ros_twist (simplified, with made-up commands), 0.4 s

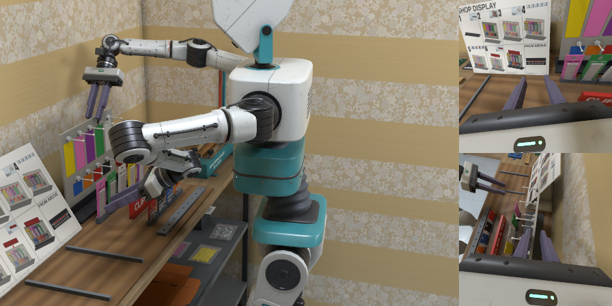R 646 -116 1091, 5 60 -80, 100 -9 -1, 26. L 466 186 927, 86 12 -50, 14 -99 0, 48. Base. Camera -162 1564 1623, 19 -92 -34, -98 -21 1

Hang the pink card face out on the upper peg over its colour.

right_twist: {linear: {x: -0.044, y: -0.114, z: 0.112}, angular: {x: -0.19, y: -0.01, z: 0.11}}
right_gripper: {position: 0.026}
left_twist: {linear: {x: 0.000, y: 0.000, z: 0.000}, angular: {x: 0.00, y: 0.00, z: 0.00}}
left_gripper: {position: 0.048}
cmd_vel: {linear: {x: 0.000, y: 0.000}, angular: {z: 0.000}}
